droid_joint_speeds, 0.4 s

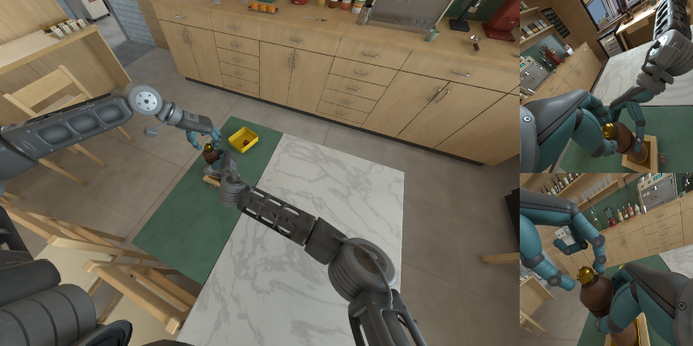R joints 64 -12 -92 71 6 -44 139, 498 358 131, 6 85 -53, 100 -7 0, 46, tips 15 16 124, 21 77 125, 4 76 125, -12 72 121. L joints 115 83 -116 108 111 -55 -32, 496 361 209, 1 1 -100, -64 77 0, 35, tips 15 -22 124, 24 -71 125, 7 -72 125, -10 -40 66. Torso joints 388. Base. Head 25 59. Camera 221 29 677, 46 22 -86, 43 -90 0

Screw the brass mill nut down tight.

[0.00, 0.00, 0.00, 0.00, 0.00, 0.00, 0.00, 0.68, 0.000, 0.000, 0.000, 0.000, 0.000, 0.000, 0.000, 0.000, 0.000, 0.000, 0.000, 0.000, -0.03, 0.13, 0.07, 0.51, -1.42, -0.05, 2.36, 0.64, 0.000, 0.000, 0.000, 0.000, 0.000, 0.000, 0.000, 0.000, 0.000, 0.000, 0.000, 0.000, 0.000, 0.000, 0.000, 0.000, 0.00, 0.00]
